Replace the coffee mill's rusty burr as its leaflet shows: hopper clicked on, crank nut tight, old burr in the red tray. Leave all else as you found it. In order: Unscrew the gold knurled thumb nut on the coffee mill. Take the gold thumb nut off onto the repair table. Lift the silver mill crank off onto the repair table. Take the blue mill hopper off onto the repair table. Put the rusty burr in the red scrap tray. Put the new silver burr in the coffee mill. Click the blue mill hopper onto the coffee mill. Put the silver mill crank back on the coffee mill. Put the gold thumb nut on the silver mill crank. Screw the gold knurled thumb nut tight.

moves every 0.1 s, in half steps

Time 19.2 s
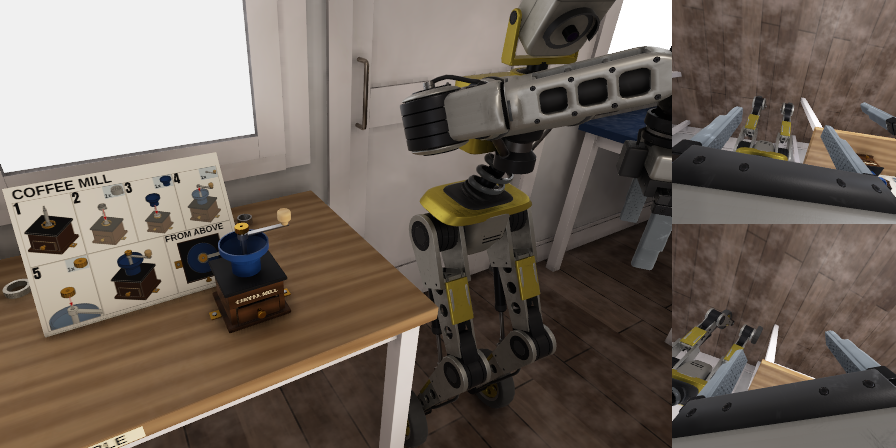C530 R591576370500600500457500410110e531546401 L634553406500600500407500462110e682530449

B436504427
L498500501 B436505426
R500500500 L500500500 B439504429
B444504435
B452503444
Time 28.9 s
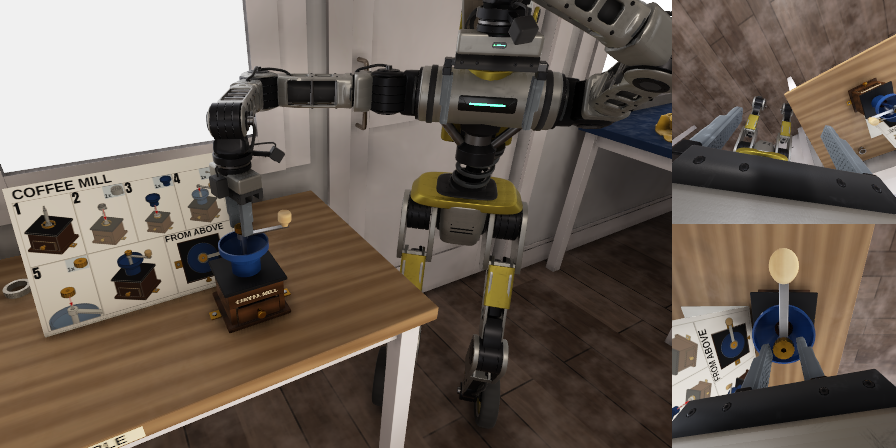C530 R455613435500600500557500418035e457561507 L557553413500600500403500525110e622529419

R500500500500612500500
R501502502500612500500
R500502500500612500500
R500500500500612500500
R500500500500612500500
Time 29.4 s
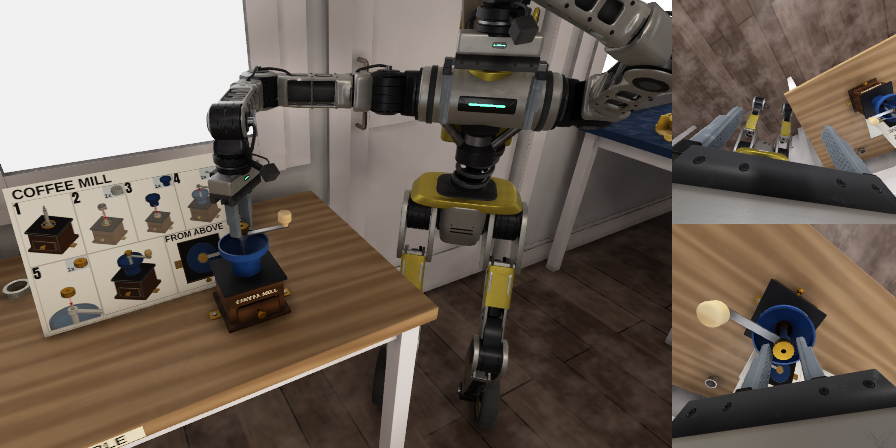C530 R455613435500600500459500409035e457562507 L557553413500600500403500525110e622529419

R500500500500612500500
R500500500500612500500e501496502
R500500500500612500500
R500500500500610500500
R500502500500610500500
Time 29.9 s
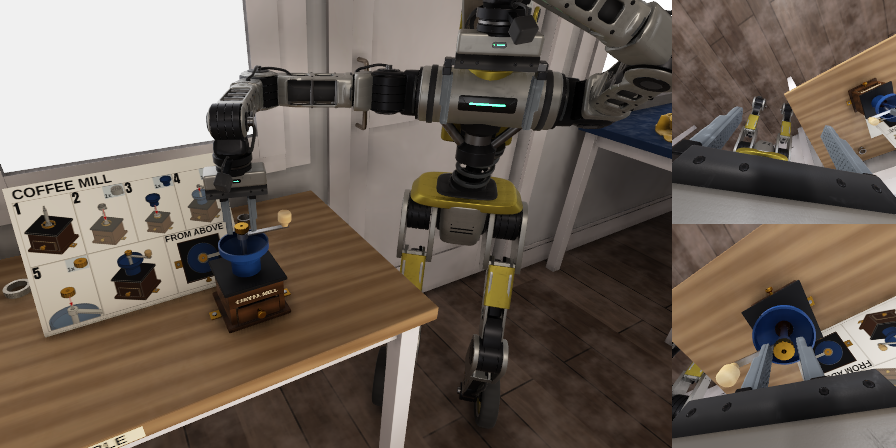C530 R455613435500600500401500488035e457561507 L557553413500600500403500525110e622529419

R500500500500612500500
R500500500500612500500
R500500500500612500500e501494502 Le501500502
R498502501500612500500
R500500500500612500500
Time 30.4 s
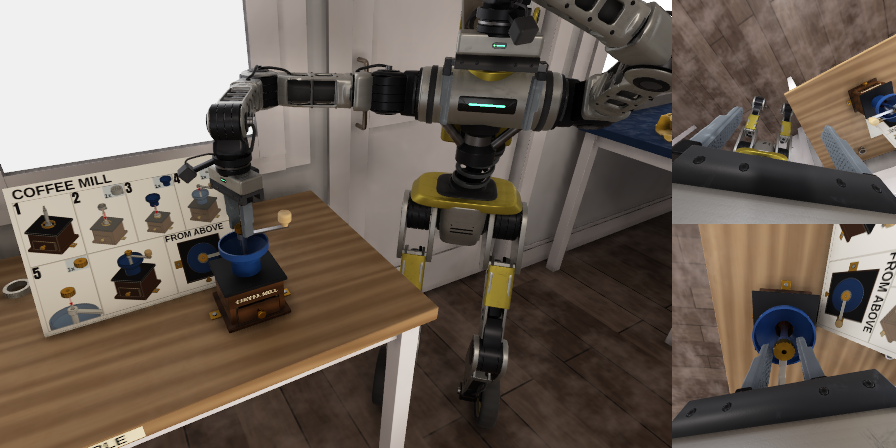C530 R455613435500600500439500579035e457561507 L557553413500600500403500525110e622529419

R501500502500612500500
R500500500500612500500
R500500500500612500500
R500500500500612500500
R500500500500610500500
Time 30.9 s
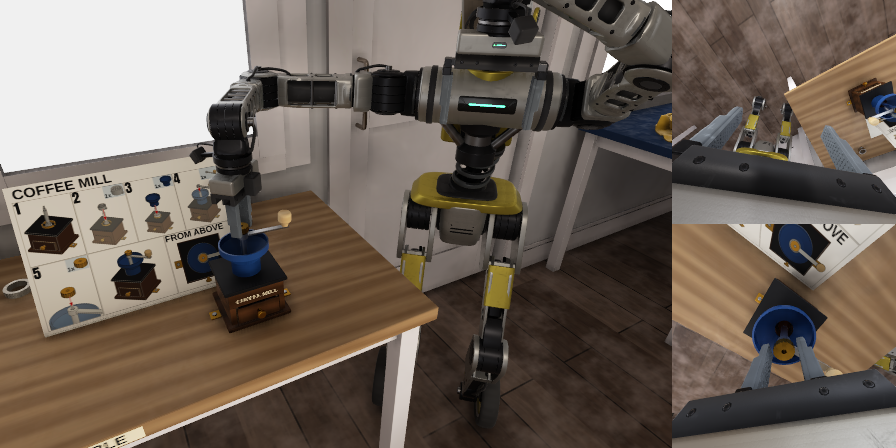C530 R455613435500600500536500593035e457562508 L557553413500600500403500525110e622529419

R500502500502610499500e501494497
R500502500502612499500 Le499506498
R502500499500604500500
R500500500500566500500
R500498500500526500500
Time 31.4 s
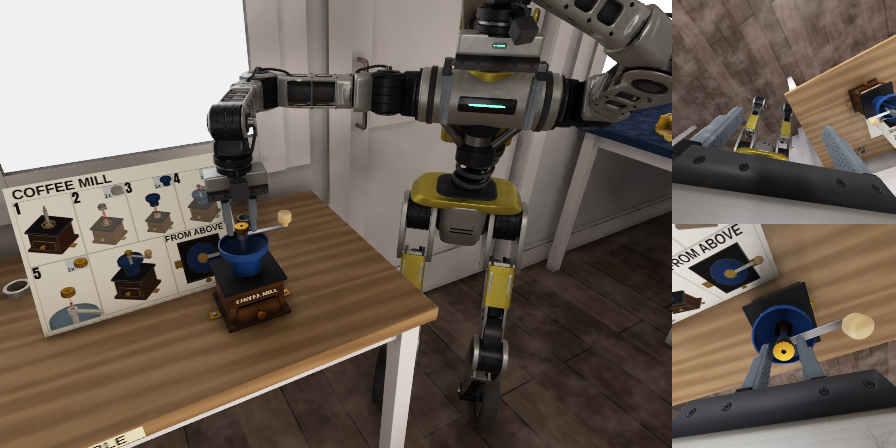C530 R455613435500600500595500531035e457562507 L557553413500600500403500525110e622530419

R500500500
hold
R500500500500492500465
R500500500500454500500e502494499
R500500500500412500500
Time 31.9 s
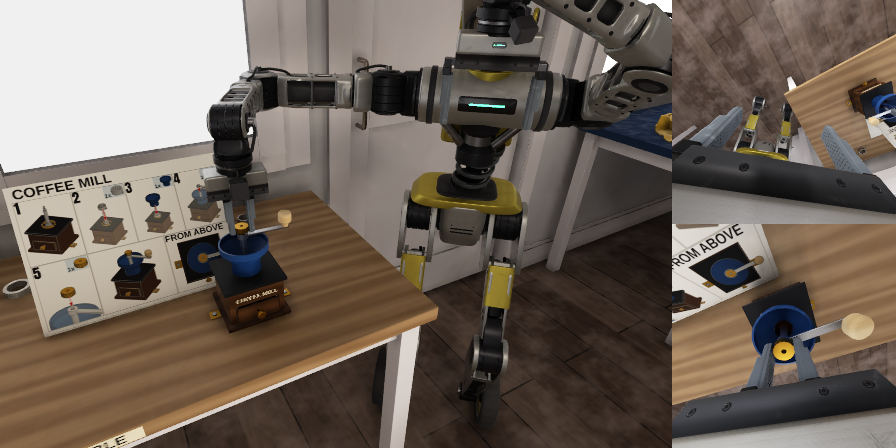C530 R455613435500600500591500541026e457561507 L557553413500600500403500525110e622530419

R500500500500392500500
R500500500500388500500
R500500500500388500500
R500500500500388500500
R500500500500388500500
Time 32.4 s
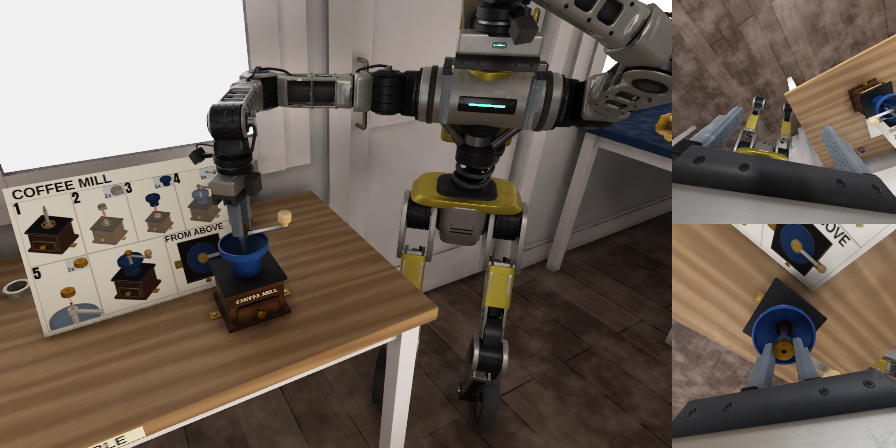C530 R455613435500600500513500599026e457562507 L557553413500600500403500525110e622530419

R500500500500388500500e501494502
R500500500500388500500
R500500500500388500500
R499498498500388500500
R499498498500388500500
